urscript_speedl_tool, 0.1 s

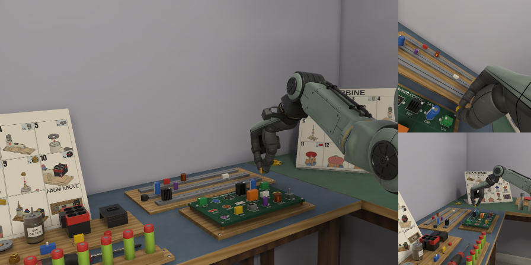R 167 267 950, -5 100 9, -40 -10 91, 0, tips 20 44 149, 23 67 150, 8 54 76, -13 51 67. Base. Camera 1104, -1 18 98, 100 4 0

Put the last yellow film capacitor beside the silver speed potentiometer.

speedl(in_tool([0.008, -0.171, 0.037, 0.00, 0.00, 0.00]), a=5)
rq_move(255)
set_thumb([0.000, 0.000, 0.000])
set_index([0.000, 0.000, 0.000])
set_middle([0.000, 0.000, 0.000])
set_ring([0.000, 0.000, 0.000])
set_base([0.000, 0.000, 0.00])
